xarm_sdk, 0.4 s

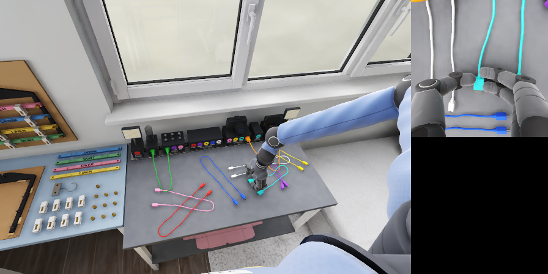R 573 -392 3, 8 0 -100, -98 -16 -7, 9, tips 0 -19 158, 15 8 160, -15 17 159. Base. Head -16 49. Camera 131 37 962, 63 -21 -75, -28 -96 3
arm.set_servo_cartesian([573.2, -391.5, 2.6, -175.8, -0.8, -81.0])
arm.set_gripper_position(49)
arm.move_thumb(0.0, -18.8, 157.9)
arm.move_index(15.2, 8.3, 159.7)
arm.move_middle(-15.2, 16.9, 159.0)
base.move(0.0, 0.0, 0.0)
head.move(-16.3, 48.8)

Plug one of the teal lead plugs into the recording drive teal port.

arm.set_servo_cartesian([573.5, -392.1, 44.1, -176.1, -0.7, -85.5])
arm.set_gripper_position(0)
arm.move_thumb(0.0, 0.9, 146.2)
arm.move_index(15.2, -8.2, 149.3)
arm.move_middle(-15.2, 0.5, 151.2)
